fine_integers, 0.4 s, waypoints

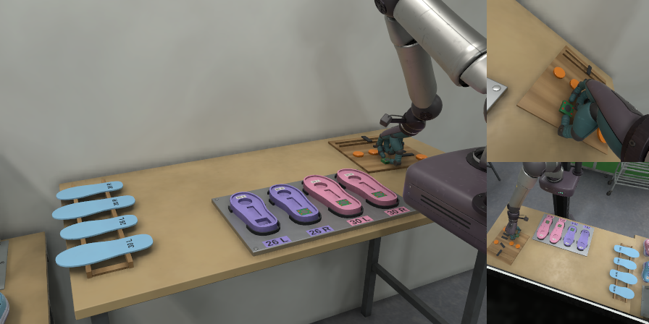R 539 -143 8, 0 0 -100, 100 -10 0, 18, tips 17 24 106, 17 70 107, 6 44 74, -10 40 66, -22 39 60. Base. Camera -457 739 555, 85 -35 -40, -38 -92 -1
53948,-14319,806,23285,21085,36,1831,1697,2387,10626,1684,7038,10744,593,4399,7403,-978,4046,6641,-2151,3919,5951,0,0,0

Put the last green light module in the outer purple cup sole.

53972,-14366,769,23281,21087,34,944,1797,2887,10626,1761,6176,10753,593,4404,7344,-978,4046,6645,-2124,3922,5876,-89,-6,0
